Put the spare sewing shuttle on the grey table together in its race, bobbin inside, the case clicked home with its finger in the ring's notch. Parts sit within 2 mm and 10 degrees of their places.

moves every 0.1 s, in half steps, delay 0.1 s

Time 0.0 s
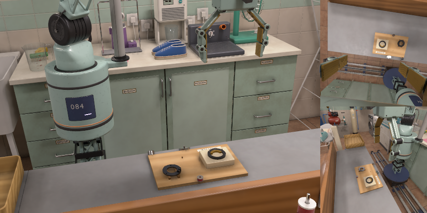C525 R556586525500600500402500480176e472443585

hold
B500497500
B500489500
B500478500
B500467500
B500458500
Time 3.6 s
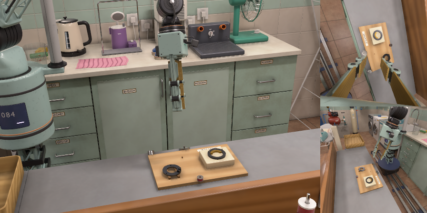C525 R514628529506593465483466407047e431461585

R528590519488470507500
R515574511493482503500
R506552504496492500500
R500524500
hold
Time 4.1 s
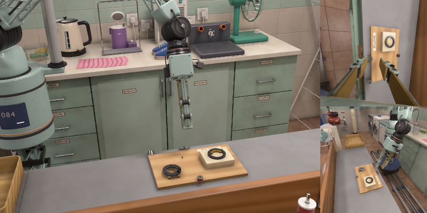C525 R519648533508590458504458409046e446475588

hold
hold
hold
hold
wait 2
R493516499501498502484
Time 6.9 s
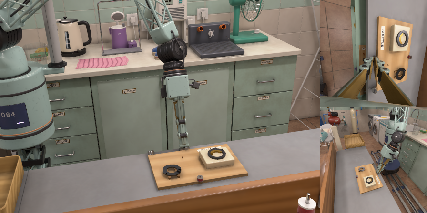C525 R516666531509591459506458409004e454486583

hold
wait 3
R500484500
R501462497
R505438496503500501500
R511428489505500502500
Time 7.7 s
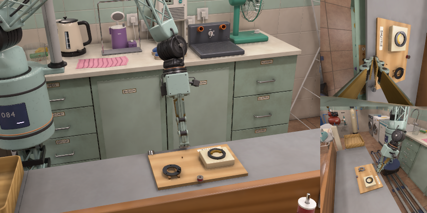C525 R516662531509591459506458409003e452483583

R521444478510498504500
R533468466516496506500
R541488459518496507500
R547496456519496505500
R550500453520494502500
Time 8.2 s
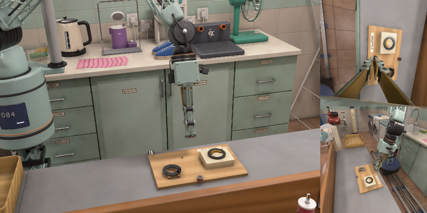C525 R523649524505595470510469405003e447479577

R554502447523492503500
R562502441528492504500
R560508442528492504500
R552514450522494501500
R534518468514496498500
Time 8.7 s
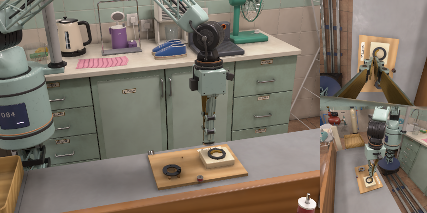C525 R538650510499600493517494402003e452497559

R515524483
R504518494
hold
hold
hold
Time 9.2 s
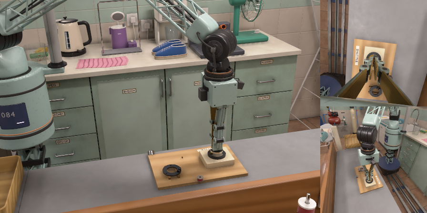C525 R543653505500600500519500402003e454507553

hold
R502506499
R502512499
R502514499
R500512500
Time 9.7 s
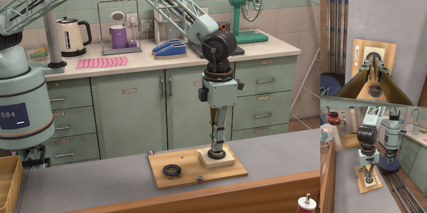C525 R543655505500600500519500402003e455508553

R500512500
R498514501
hold
hold
hold
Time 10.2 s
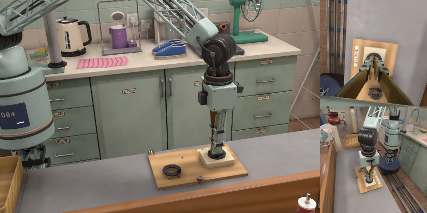C525 R543657505500600499519499402004e455509553

R500502500500500500510
R500502500500500500507
hold
hold
R500498500
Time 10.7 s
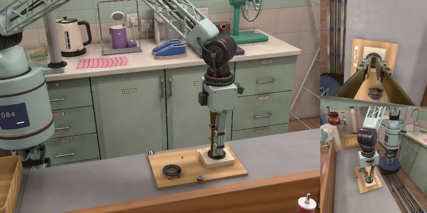C525 R543658505500600500519500402013e455509553

R499486498500498500500
R496472491500498500521
R480470467500496500500
R464482441500492500500
R452494418502490499500
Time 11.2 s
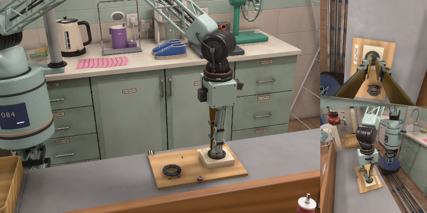C525 R541653503500600499521499402021e453506552

R448502413502488499500
R450518417500488500500
R458532431498490501500
R475538456
R488536481
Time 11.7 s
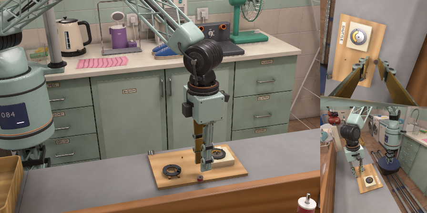C525 R528656481501600501531500405034e446508538

R497522497498500501500
hold
hold
hold
hold
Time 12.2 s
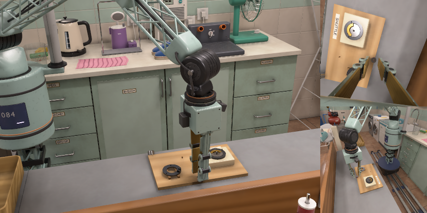C525 R526661479500600500531500405034e446511536

hold
R502500499
R503500501
hold
hold
hold
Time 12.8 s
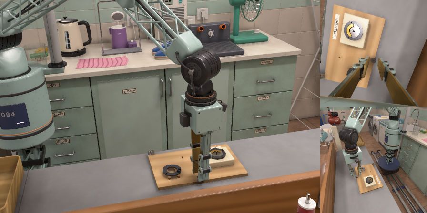C525 R526661479500600500531500405034e446511536

R500510500500500500496
R500518500
R500518500
R500512500
hold
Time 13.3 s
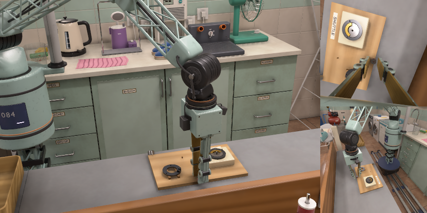C525 R526664479500600500531500405030e447513536

hold
R500498500500500500470
hold
hold
hold
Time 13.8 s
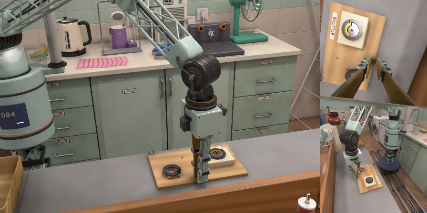C525 R527664479500600500531500405019e447513536

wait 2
R500486500
R501468502
R505448511
R514444522
R526454541
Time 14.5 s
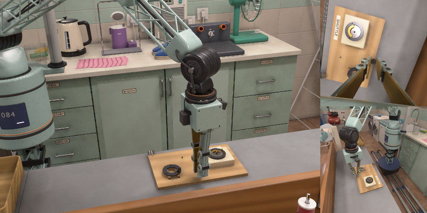C525 R527658480501600500531500405019e446509537

R535474557
R544492568
R547498576
R545504574
R538506564
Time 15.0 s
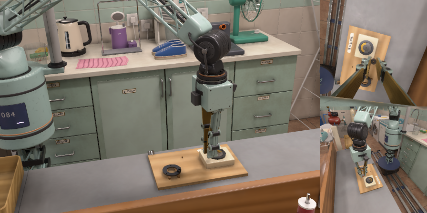C525 R537651495500600500531500405019e451506548

R527510543
R513516521
R503512507
R501504502
hold
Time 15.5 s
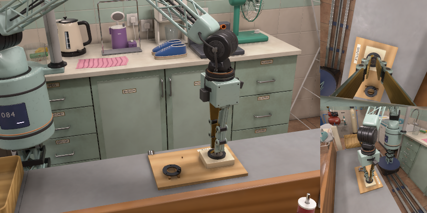C525 R543654506500600500531500405019e455508554

hold
hold
hold
R500506500
R500510500
R500514500
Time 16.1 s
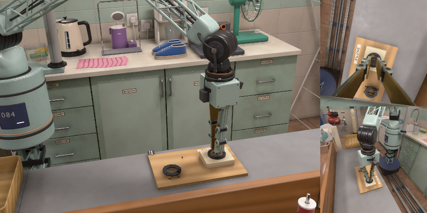C525 R543655506500600500531500405019e455508553

R498512501
R500514500
R500510500
R500506500
hold
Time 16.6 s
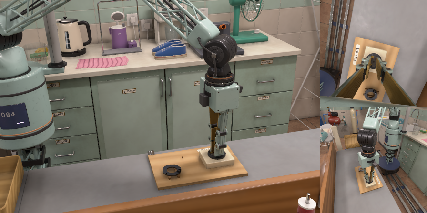C525 R543658506500600500531500405019e456510553

hold
R500500500
R500498500500500500510
R500498500500500500509
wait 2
R500498500
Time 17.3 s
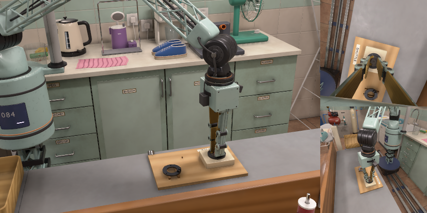C525 R543657506500600500531500405028e455509553

R497484499500498500500
R490472496500494500540
R466474486500480500540
R442486475500466500540
R421492466500454500540
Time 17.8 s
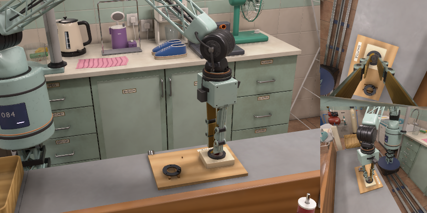C525 R540653504500600500538500408034e453505553

R407496461501446502528
R404500458501444502500
R404502458501444502500
R413510463501448502500
R428522468500458504500
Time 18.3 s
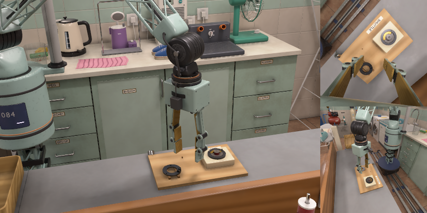C525 R515652494501600500578499437076e440492545

R454532478500474504500
R479532492500488504500
R495520498499496503500
R500506500
hold
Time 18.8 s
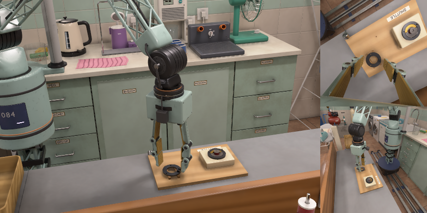C525 R504659490500600500590500457076e436492540

hold
hold
hold
R500510500500500500497
R501518502
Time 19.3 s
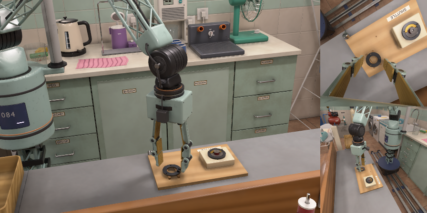C525 R504659490500600500590500456076e436492540

R500518500
R500512500
hold
hold
R498500501500500500460
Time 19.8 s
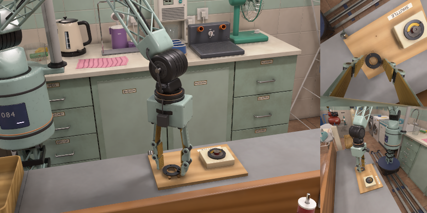C525 R504663490500600500590500456073e437494540

R498500501500500500460
R500500500500500500460
R500500500500500500490
R500500500500500500490
R500500500500500500490
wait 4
R500484500
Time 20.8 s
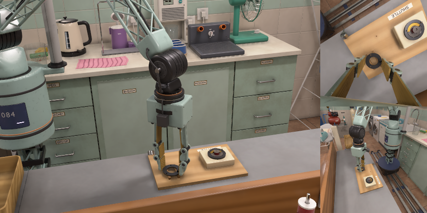C525 R504663490500600500590500456060e437494540

R503466501500502500500
R511450506500510500500
R526450511500520500500
R547466519501536502500
R566486528501550502500
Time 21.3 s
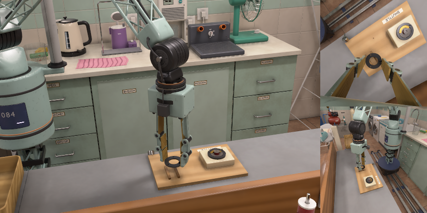C525 R507653491501600500586499449060e436489543

R582500535500560500500
R587500537499566498500
R590500538499568498500
R587502537499568498500
R576504531500560496500
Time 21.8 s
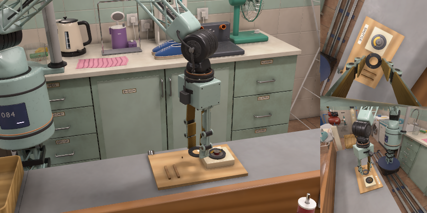C525 R529651500498600500544501410060e447499550

R561506526500548496500
R539512516500530496500
R521516508498514496500
R507510501500506496500
R501502502501502497500
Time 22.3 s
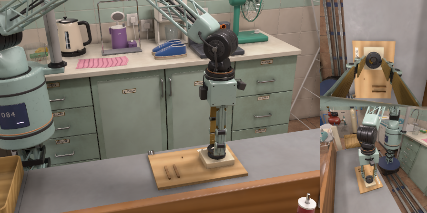C525 R543654505499600500507500400060e455508554

hold
hold
hold
R499506498
R499512498
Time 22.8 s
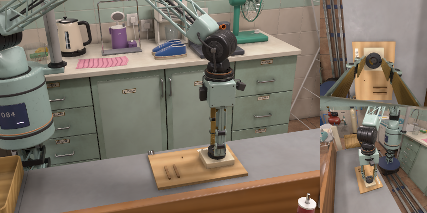C525 R543654506500600500506500400060e455507553

R500516500
R500514500
hold
hold
hold
R500500500500500500510
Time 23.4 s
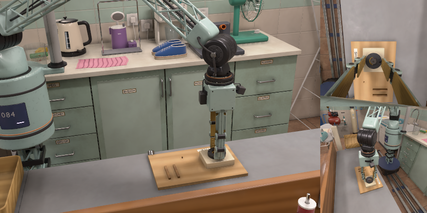C525 R543657505500600500506500400060e455509553

hold
hold
hold
hold
hold
R500490500
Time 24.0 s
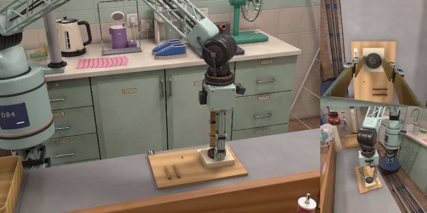C525 R543657505500600500506500400071e455509553

R500472500
R491456504496492500468
R475454508491480499500
R453464518487464499500
R431482523478446500500
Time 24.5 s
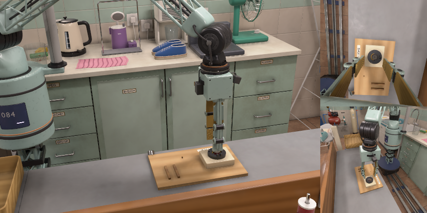C525 R540648507502600496517496402071e452501556

R416494527472434505500
R412498529470432511500
R414500528471436512500
R428500524476448515500
R442498518480458515500
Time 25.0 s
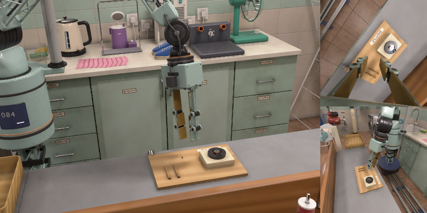C525 R517647515508596473570475433040e441478569

R450500515480462515500
R448500516480464515500
R449500517481464517500
R448502516479464518500
R447500518479464518500
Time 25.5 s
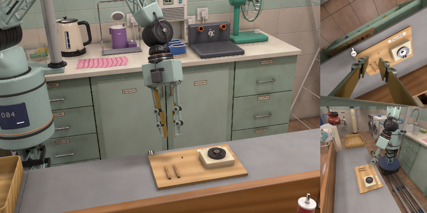C525 R503647520510591459592476468039e438470577

R444504517479464518500
R442510518476462521500
R443520520477462523500
R456546514482472519500
R471570508486482513500
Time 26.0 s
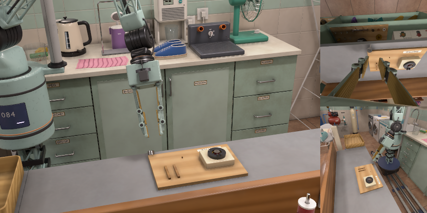C525 R488650525513583445599490507039e439468584

R486570504492492508500
R494548502
R498524501
hold
hold
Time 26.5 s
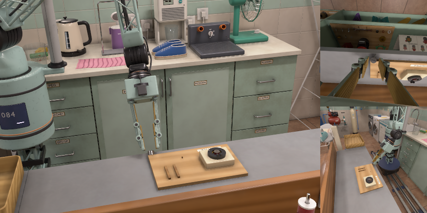C525 R485663526512581442599494513039e449480583

hold
hold
R500508496500500500495
R502514490
R502512490
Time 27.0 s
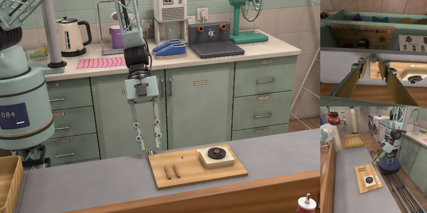C525 R485664525512581442599494513036e449480583

R500506496
hold
R500502500498498501500
hold
R500500500500500500467
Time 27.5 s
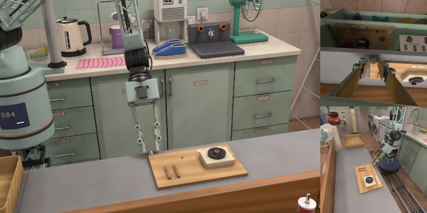C525 R485665524512580442599495514034e450482582

hold
hold
hold
hold
hold
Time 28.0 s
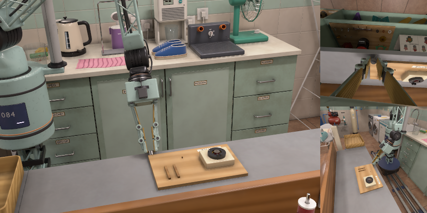C525 R485665524512580442599495514023e450482582

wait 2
R500482500
R502468499503506497500
R504468494515520489500
R509480485525534483500
R511490485530540483500
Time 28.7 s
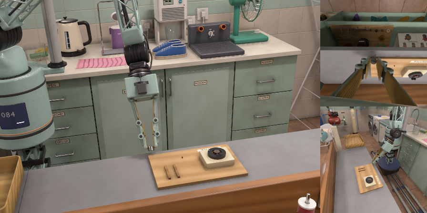C525 R486660524512582444599490507023e446477581

R513496486530542483500
R513500486528540484500
R512500486522534486500
R509500490519528490500
R509500490518528492500
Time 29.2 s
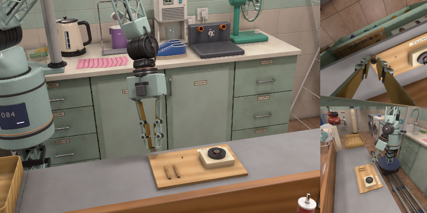C525 R489659520507592462592479466023e439473572

R508500488517530493500
R507500491517530493500
R507500491517528493500
R507500491516528496500
R507502491518530497500
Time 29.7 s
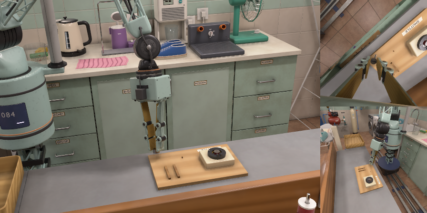C525 R491659517505597476577481439023e436474565

R509502490520536496500
R510500487523542497500
R512502486523542499500
R511508489520538500500
R508514492515530500500
